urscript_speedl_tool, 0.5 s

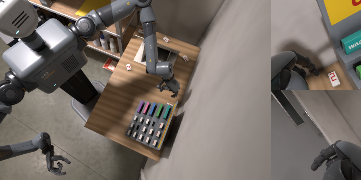R -395 1030 -130, 93 21 -29, -26 -14 -95, 23, tips 16 19 123, 26 74 125, 6 44 75, -13 40 67. L 200 974 303, -23 97 -7, -93 -20 31, 40, tips 17 -8 124, 27 -85 125, 6 -44 75, -13 -40 67. Base. Camera 1145, 0 95 31, 100 0 0

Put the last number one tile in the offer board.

speedl(in_tool([0.000, 0.000, 0.000, 0.00, 0.00, 0.00]), a=5) # right
rq_move(192) # right
set_thumb([0.000, 0.000, 0.000]) # right
set_index([0.000, 0.000, 0.000]) # right
set_middle([0.000, 0.000, 0.000]) # right
set_ring([0.000, 0.000, 0.000]) # right
speedl(in_tool([-0.082, 0.175, -0.157, -0.63, -0.10, -0.24]), a=5) # left
rq_move(150) # left
set_thumb([0.000, 0.000, 0.000]) # left
set_index([0.000, 0.000, 0.000]) # left
set_middle([0.000, 0.000, 0.000]) # left
set_ring([0.000, 0.000, 0.000]) # left
set_base([0.000, 0.000, 0.000])
